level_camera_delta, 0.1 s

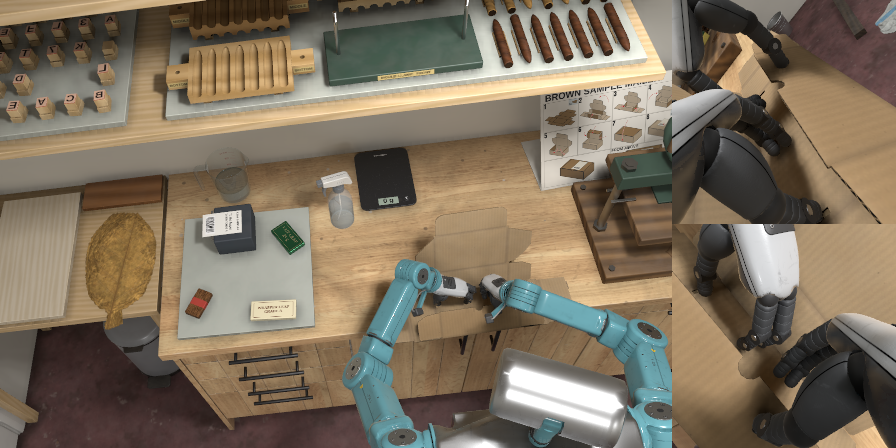R 282 1632 757, 3 100 -8, -31 8 95, 40, tips 15 19 124, 21 74 126, 4 74 125. L 183 1660 782, 3 99 10, -100 4 -8, 60, tips 16 -10 125, 21 -84 126, 4 -84 125. Base. Camera 1676, -7 84 53, 100 8 0

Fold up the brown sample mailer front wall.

R501494496502499501495t502505500i500500500 L499513498499501503502t498501500i502496500m500500500 B500500500
